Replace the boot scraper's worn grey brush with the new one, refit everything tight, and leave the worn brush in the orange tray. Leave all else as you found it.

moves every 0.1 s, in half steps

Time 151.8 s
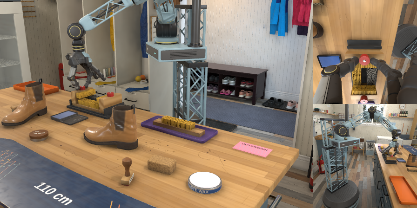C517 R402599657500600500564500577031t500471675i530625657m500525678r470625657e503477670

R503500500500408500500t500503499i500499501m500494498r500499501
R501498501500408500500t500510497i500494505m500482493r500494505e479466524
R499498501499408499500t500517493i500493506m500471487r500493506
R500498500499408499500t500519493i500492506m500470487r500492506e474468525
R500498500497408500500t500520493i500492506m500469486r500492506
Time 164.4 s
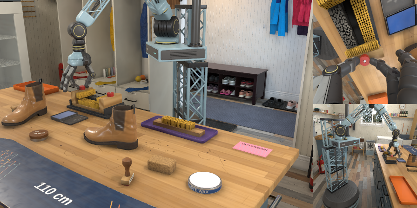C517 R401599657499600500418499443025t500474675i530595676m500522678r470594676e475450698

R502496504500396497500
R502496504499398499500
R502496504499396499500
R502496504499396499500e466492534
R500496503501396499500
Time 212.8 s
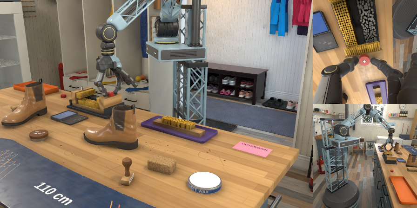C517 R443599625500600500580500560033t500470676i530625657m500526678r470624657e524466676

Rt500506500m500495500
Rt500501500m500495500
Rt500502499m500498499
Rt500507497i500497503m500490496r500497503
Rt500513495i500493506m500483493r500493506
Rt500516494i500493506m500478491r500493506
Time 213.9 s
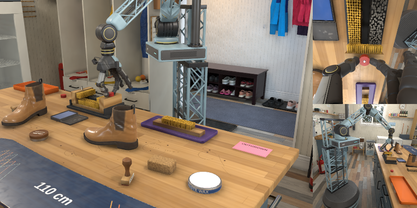C517 R443599625501600500555500583026t500473676i530610668m500522677r470610669e521463678

R500498503499402499500i500492505r500492505
R500496503499400499500i500492505r500492505
R500496503499398499500e464474522
R500496503499398499500
R500496503499398499500
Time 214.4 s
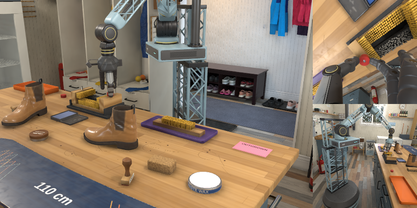C517 R443599625500600501470500595026t500473676i530600675m500522677r470599675e511457683

R500496503499400499500
R500496503499400499500
R500496503499398499500
R500496503499394499500
R500496503499394499500
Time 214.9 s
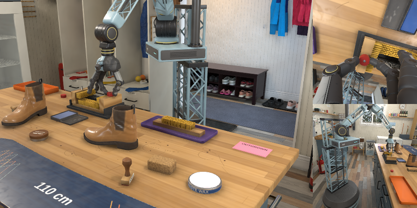C517 R442599625500600501410499543026t500473676i530599675m500522677r470599675e499452688

R500496503499394499500
R500496503499394499500e457488523
R500496503499394499500
R500496503500394497500
R500496503500394497500
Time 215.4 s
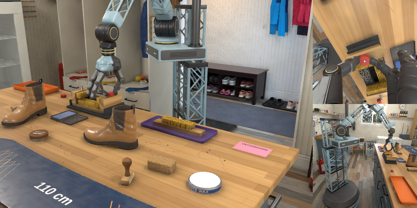C517 R443600625499600500418499443026t500474676i530599675m500523677r470599675e488449694

R500494503500394497500
R500494503499394499500
R499496501499394499500
R499494501499394499500
R499494501501394499500
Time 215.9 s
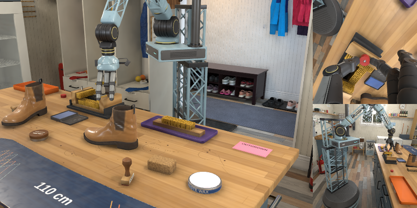C517 R443600625499600499499499400026t500474676i530599675m500523678r470599675e475448700

R499494501501396499500e459502522
R499494501499396499500
R500494503499396499500
R500494503499396499500
R500494500500396500500
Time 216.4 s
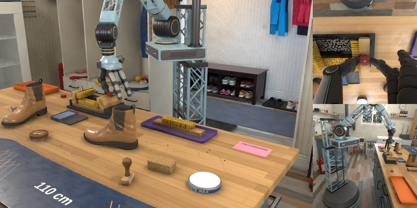C517 R443600625500600499580499440026t500474676i530599675m500523678r470599675e463450706

R501494501500394500500
R500494503500394500500
R500494503499398499500e459510522
R500494503499400499500
R500494503499400499500
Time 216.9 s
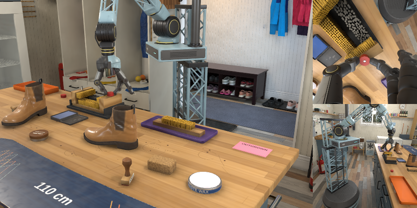C517 R443600625501600500595499530026t500474676i530599675m500523678r470599675e451454711

R500492503499400499500
R500492503500400500500
R500492503499400501500
R500492503497402500500
R500492503499412499500
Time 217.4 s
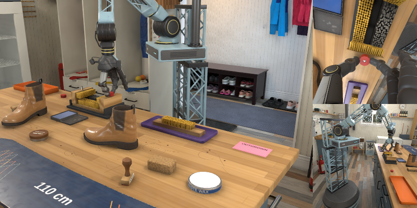C517 R443600625500600500535500593026t500474676i530599675m500523678r470599675e440460717

R500492503500430500500
R500492503500458500500e475516515
R500492503
hold
hold
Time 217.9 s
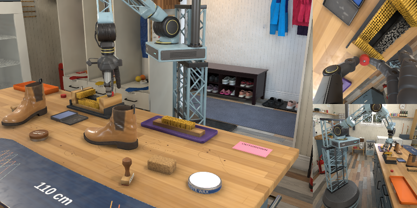C517 R443600626500600501502499600026t500473676i530599675m500522678r470599675e435464719

R501498501500500500500
hold
hold
hold
R500498500
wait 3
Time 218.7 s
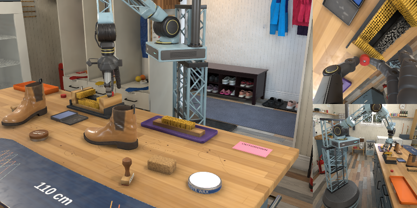C517 R443600625500600501502499600026t500474676i530599675m500523678r470599675e434464719

R500494503500504500500t500510497m500485495
R500492503500510500500t500503499m500496499
R500492503500512500500t500499500m500501500
R500492503499514499500
R499496501500520500500m500501500
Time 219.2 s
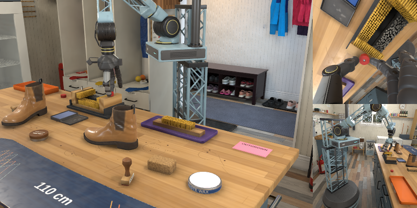C517 R443599626501600500511499599029t500471676i530599675m500524678r470599675e435463719

R499498501500532500500t500500499m500501500
R500500500500558500500t500497500m500503500
R501500501500582500500t500494500i500509494m500506500r500510494
R500500503501594501500t500495500i500515491r500514491
R501500501501598501500t500498500i500516490r500515490
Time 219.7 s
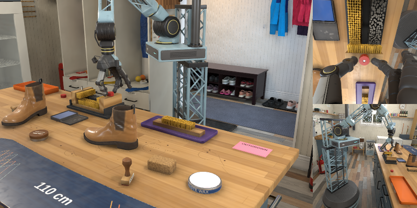C517 R443599626501600500568499573039t500467676i530611668m500529678r470609669e442458716

R500500500501600501500i500514490r500514490
R500500500501600501500m500501500r500512491
R500500500500600500500i500506495r500508493
R500500500500600500500i500505496r500505496
R500498503501600501500i500504496
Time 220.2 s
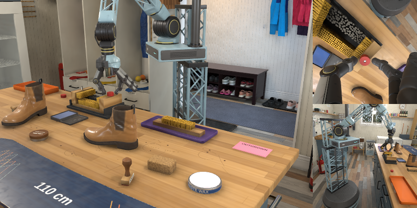C517 R443599626501600499600499499040t500467676i530622660m500530678r470621660e453453711

R501500501501602501500r500505496
R503500500501604501500i500503497r500503497
R500500500501604501500i500505496
R500500500501604501500
R500500500501604501500i500503497
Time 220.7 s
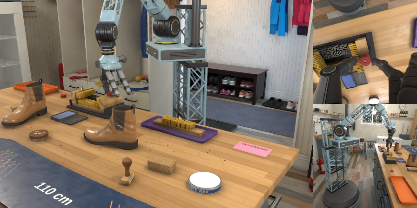C517 R443599626500600500550500414040t500467676i530625657m500530678r470625657e465449705

R501500501501604501500e553492475
R501500501500606500500
R500500500500606500500
R499500501501604501500
R500500500501604501500
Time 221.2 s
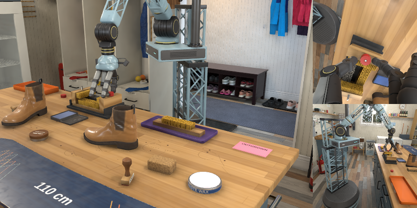C517 R443599626500600500467500406040t500467676i530625657m500530678r470625657e477448700

R503500500501604501500
R501500501501604501500
R500500500501604501500
R500500500501604501500
R500500500501604501500e554510473
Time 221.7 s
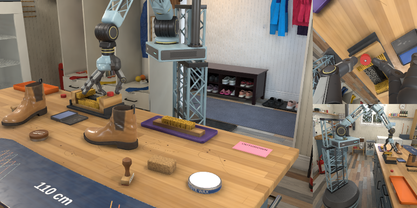C517 R443599625500600500402500481040t500467676i530625656m500530678r470625657e489449694

R499500501501604501500
R500500500501604501500
R500500500501604501500
R500500500501604501500
R503500500501602501500
